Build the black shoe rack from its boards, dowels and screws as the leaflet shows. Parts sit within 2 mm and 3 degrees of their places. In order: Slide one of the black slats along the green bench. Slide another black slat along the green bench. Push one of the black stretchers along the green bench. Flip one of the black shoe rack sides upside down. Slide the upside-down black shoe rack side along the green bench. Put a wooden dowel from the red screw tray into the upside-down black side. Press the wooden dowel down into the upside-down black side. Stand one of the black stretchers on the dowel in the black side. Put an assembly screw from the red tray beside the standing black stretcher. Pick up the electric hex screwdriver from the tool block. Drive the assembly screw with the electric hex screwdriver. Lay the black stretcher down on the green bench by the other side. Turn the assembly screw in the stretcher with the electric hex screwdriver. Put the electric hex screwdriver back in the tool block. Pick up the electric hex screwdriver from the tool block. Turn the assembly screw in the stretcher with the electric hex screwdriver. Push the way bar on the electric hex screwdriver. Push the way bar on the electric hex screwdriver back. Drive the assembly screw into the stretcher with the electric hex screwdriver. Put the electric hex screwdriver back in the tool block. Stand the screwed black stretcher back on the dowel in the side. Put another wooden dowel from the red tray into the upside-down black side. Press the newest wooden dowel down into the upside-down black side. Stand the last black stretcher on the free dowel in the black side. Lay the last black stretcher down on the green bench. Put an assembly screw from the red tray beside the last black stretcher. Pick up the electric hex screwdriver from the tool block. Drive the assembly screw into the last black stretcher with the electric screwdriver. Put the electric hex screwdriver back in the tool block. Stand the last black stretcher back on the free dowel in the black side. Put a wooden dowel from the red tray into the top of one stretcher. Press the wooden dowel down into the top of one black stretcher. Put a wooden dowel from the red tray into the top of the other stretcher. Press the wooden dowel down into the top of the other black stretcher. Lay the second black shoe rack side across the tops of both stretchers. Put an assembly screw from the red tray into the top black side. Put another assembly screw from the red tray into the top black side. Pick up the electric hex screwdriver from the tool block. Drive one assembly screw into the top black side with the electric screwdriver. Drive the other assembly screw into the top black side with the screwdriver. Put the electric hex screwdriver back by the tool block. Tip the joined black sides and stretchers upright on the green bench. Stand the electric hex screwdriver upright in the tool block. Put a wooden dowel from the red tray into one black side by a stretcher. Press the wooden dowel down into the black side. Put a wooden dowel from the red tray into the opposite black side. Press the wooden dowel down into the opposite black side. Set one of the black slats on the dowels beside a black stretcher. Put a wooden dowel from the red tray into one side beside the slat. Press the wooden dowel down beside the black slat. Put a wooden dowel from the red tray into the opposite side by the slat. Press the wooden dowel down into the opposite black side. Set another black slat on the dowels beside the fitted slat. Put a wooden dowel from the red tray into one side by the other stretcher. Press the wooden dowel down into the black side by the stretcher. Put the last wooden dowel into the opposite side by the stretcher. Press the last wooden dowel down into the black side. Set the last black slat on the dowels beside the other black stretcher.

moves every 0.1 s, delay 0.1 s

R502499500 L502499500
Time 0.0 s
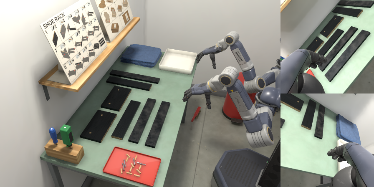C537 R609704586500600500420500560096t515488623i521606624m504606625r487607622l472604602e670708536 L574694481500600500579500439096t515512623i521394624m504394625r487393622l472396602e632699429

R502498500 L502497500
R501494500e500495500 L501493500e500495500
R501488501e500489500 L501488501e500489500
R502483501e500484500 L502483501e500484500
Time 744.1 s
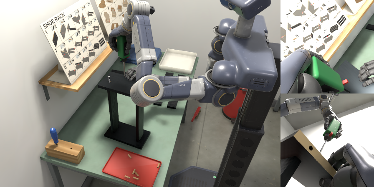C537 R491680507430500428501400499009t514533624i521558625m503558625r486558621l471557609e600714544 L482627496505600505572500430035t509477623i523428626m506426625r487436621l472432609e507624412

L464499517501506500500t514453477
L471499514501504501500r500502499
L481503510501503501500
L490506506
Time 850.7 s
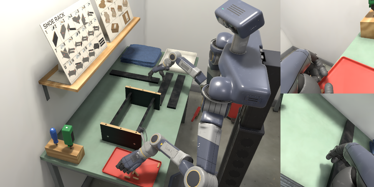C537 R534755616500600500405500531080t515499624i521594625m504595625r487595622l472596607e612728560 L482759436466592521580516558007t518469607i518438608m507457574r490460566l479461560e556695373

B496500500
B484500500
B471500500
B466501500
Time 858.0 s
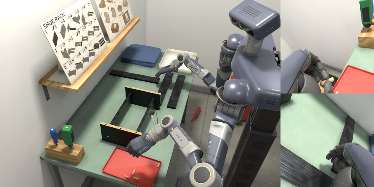C537 R547755612500600500405500531080t515499624i521594625m504595625r487595622l472596607e625728556 L493730438469594514585520549000t518464606i519446608m507456566r490458559l478460554e555683369

L486487521484508498500t500498499i500502499e459485527
L486495521484508498500m499500500e463485529
L486498520483508498500m500500501r500500501l500500501
L487500520483508498500m500501502
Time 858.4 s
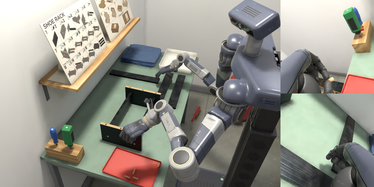C537 R547755612500600500405501531080t515499624i521594625m504595625r487595622l472596607e625728556 L486722446473596495590527533000t518464606i519446608m507456565r490458558l479459553e538676380

L487500520483508499500
L487500520483508498500
L486500520484508498500
L486500520484508498500e482487532
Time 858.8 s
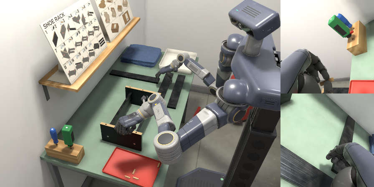C537 R547755612500600500405500531080t515499624i521594625m504595625r487595622l472596607e625728556 L480722454474593473594530514000t518464606i519446608m507457567r490458559l478459554e526671394

L487500520483508498500e484487532
L487500520483508498500e487491532
L487501519484508498500r500500501l500501501e490493531
L487501519484508498500e491491533
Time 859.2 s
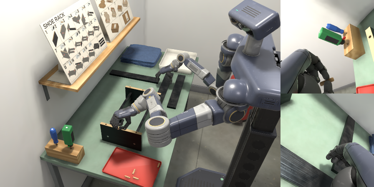C537 R547755612500600500405500531080t515499624i521594625m504595625r487595622l472596607e625728556 L474722463473584453596528495000t518464606i519446608m507457567r490458559l478459554e519666409

L488501519484508498500e493492532
L487500519484509498500
L487500519483509498500
L488502519483508499500
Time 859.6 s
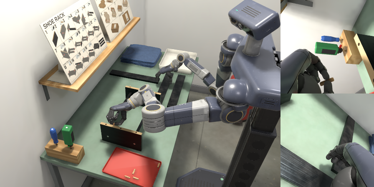C537 R547755612500600500405500531080t515499624i521594625m504595625r487595622l472596607e625728556 L467722471469571437595521477000t518464606i519446608m507457567r490458560l478460555e516663423

L487503519484508499500t500497499i500503498r500500499l501500499
L487508519485508498500i501503498m500499499l501499499
L487514519486508498500r500500498
L487519518487507498500l500499499
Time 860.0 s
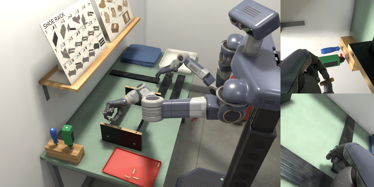C537 R547755612500600500405500531080t515499624i521594625m504595625r487595622l472596607e625728556 L461723479462555425592510461000t518464606i519446608m507456567r490458560l479460554e516664437

L489521515490505499500t501496498i501504497m500500498l500500499
L492519511493504500500r499499498l500500498
L495514507496503500500t501495498i501505497m500500498l500499498e505509517
L498507503498502500500t500496498i500504498m500499498r500499498
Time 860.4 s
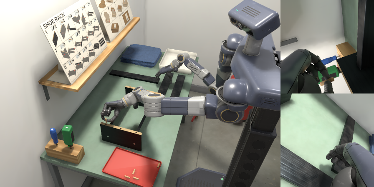C537 R547755612500600500405501531080t515499624i521594625m504595625r487595622l472596607e625728556 L455731486457542420588501453000t518464606i520446608m507456565r490458558l479459553e518670448

L499501500t500497499i500502499m500500499
Lt500498499m500500501r500500501l501501501
Li500502499m500501503r500501502l501501502
Lr500501503
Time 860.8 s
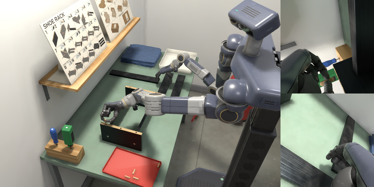C537 R547755612500600500405500531080t515499624i521594625m504595625r487595622l472596607e625728556 L454733487456541420588500452000t518464606i519446608m507455564r490457557l478458551e519671451

Lm500500502l500501502
hold
L501499498
hold
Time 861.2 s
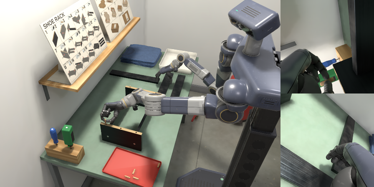C537 R547755612500600500405500531080t515499624i521594625m504595625r487595622l472596607e625728556 L454733487456541420588500452000t518464606i519446608m507456567r490458560l478460554e519671450

hold
hold
L502502499
L502503499500500499500
L501503499
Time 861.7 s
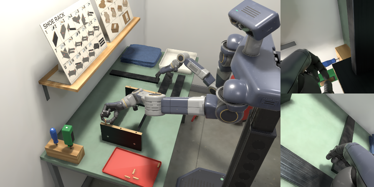C537 R547755612500600500405500531080t515499624i521594625m504595625r487595622l472596607e625728556 L455734487456541420588500452000t518464606i519446608m507456567r490458560l478460554e519671450

L501503499
hold
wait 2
L501500498
L501501498
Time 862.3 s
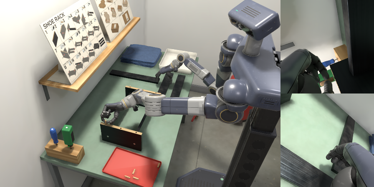C537 R547755612500600500405500531080t515499624i521594625m504595625r487595622l472596607e625728556 L455735487456541420588499452000t518464606i519446608m507456567r490458560l478460554e519672451

L501503498499500499500
L500504499
L501503499500500500500
Lm500500501
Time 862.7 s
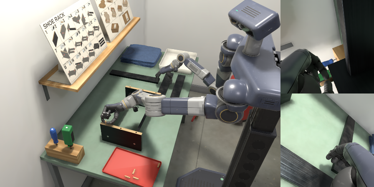C537 R547755612500600500405500531080t515499624i521594625m504595625r487595622l472596607e625728556 L455736487457541420588498452000t518464606i519446608m507456567r490458560l478460554e520673451

L501501498t501497499i501503498
Li501504498m500500499r500500499l500499499
Lt501496499m500500498r500499498
Lt500498499i500502499m500500499r500500499
Lt500501500i499500500m500500501r500500501l500501501
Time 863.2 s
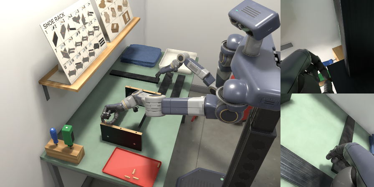C537 R547755612500600500405500531080t515499624i521594625m504595625r487595622l472596607e625728556 L455737487457541420588498452000t518464606i519446608m507456566r490458558l478459553e520673451

Lt500502500i500498500l500501501
Lt500503500i500497500
Lt500505500i500496500
Li499493500m500500502r500501502l501500502
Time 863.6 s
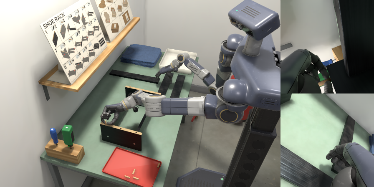C537 R547755612500600500405501531080t515499624i521594625m504595625r487595622l472596607e625728556 L455737487457541420588498452001t518466606i519443608m507456567r490458560l478460554e520673451

Lm500501505r500500502l501501503
Lt500500501m500501505r500500502
Lm499500504r500500502l500501502
Lm499500503l500500502
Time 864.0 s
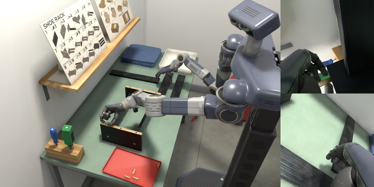C537 R547755612500600500405500531080t515499624i521594625m504595625r487595622l472596607e625728556 L455737487457541420588498452007t518469606i518437608m507457572r490458562l479461557e520673451

Lr500500502
Lm500500501r500500502l500500502
L501496499
L501492499r500501501
L501488499r500501501
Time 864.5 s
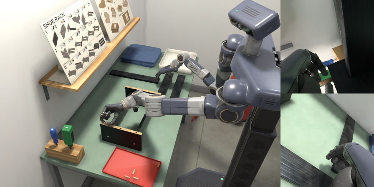C537 R547755612500600500405500531080t515499624i521594625m504595625r487595622l472596607e625728556 L455736487457541420588498452007t518468607i518437608m506457574r490459565l478461560e519673451

L501485499
L502485497502500499500
L504489495504500498500
L507493493505500497500
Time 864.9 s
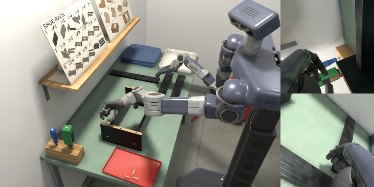C537 R547755612500600500405500531080t515499624i521594625m504595625r487595622l472596607e625728556 L455730487457543421588498452007t518468607i518437608m506457574r490460566l478461560e518669448

L509496491507499497500
L509498492507499497500e497493484
L508500493506500497500e498494487
L505500496504500498500
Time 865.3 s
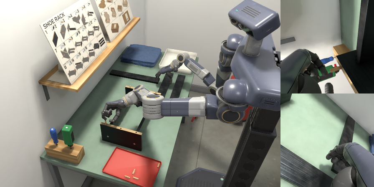C537 R547755612500600500405500531080t515499624i521594625m504595625r487595622l472596607e625728556 L459729484459552425588499452007t518468607i518437608m506457574r490460566l478461560e516666441

hold
hold
L501499499
hold
L501500499
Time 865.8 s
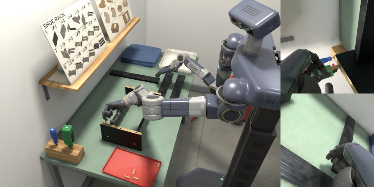C537 R547755612500600500405501531080t515499624i521594625m504595625r487595622l472596607e625728555 L460730483460554426588499452007t518468607i518437608m506457574r490460566l478461560e516665439

L501503499
L501506500
L501507500
L502506500
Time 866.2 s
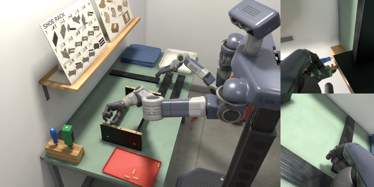C537 R547755612500600500405500531080t515499624i521594625m504595625r487595622l472596607e625728555 L460731484460554426588499452007t518468607i518437608m506457574r490460566l478461560e516666439

L502508501
L502509501
L502511501
L503513501
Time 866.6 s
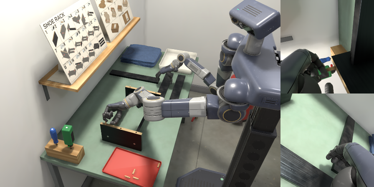C537 R548755612500600500405500531080t515499624i521594625m504595625r487595622l472596607e625727555 L460733484460554426588500452006t518468607i518437608m506457574r490460566l478461560e517668440

L503514502
L503515502
L504517503
L504518503i500500501
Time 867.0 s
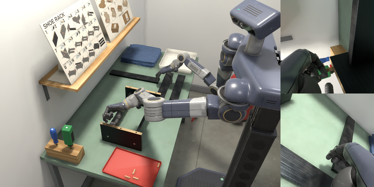C537 R548755612500600500405500531080t515499624i521594625m504595625r487595622l472596607e625727555 L460734484459554426588502453006t518468607i518438607m506457574r490460566l478461560e517669441

L504518503
L504519504
L505519504
L500510499
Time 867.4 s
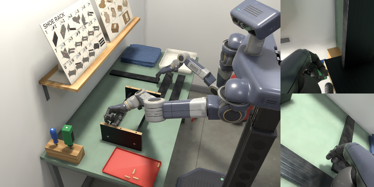C537 R548755612500600500405500531080t515499624i521594625m504595625r487595622l472596607e625727556 L461738485459555427588501452005t516468606i518439607m506457574r490460566l478461560e517671442

L502510499i499497502
L502513499i499496502
L502516500t502501501i499496503
L502518500i499496504
